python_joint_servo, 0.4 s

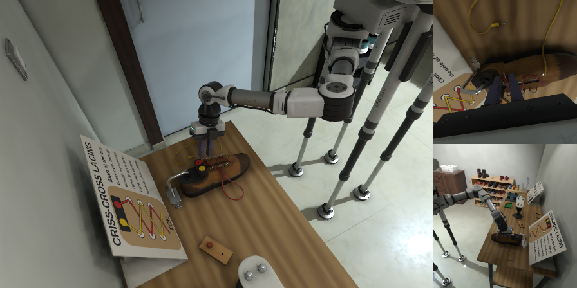R joints -52 100 98 101 106 81 34, 818 81 912, 29 27 -92, -95 -4 -31, 18. Torso joints 635. Camera 981 686 1734, -20 -59 -78, -92 39 -6
arm.servo_j([-0.909, 1.737, 1.706, 1.757, 1.842, 1.420, 0.602])
arm.gripper.move(0.018)
torso.move(0.635)

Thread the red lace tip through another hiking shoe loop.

arm.servo_j([-0.902, 1.717, 1.730, 1.740, 1.864, 1.401, 0.598])
arm.gripper.move(0.000)
